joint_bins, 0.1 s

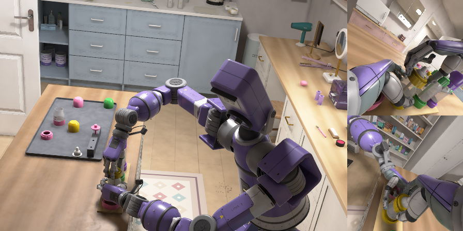R joints 119 94 -102 117 97 -47 -18, 419 -342 106, 0 0 -100, 80 60 0, 46, tips 16 13 124, 24 74 126, 5 74 125, -10 43 56. L joints 77 -5 -82 66 107 -14 21, 420 -338 57, -48 -82 -30, -87 50 0, 54, tips 15 -12 124, 24 -81 125, 6 -82 125, -10 -41 66. Torso joints 438. Base. Camera 1054 1030 1155, -48 -75 -46, -86 49 10

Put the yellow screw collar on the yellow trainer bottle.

128 128 128 128 128 129 127 84 128 128 128 128 128 128 128 128 128 128 128 128 128 128 128 128 128 128 128 138 128 125 128 128 128 128 128 128 128 128 128 128 128 128 128 128
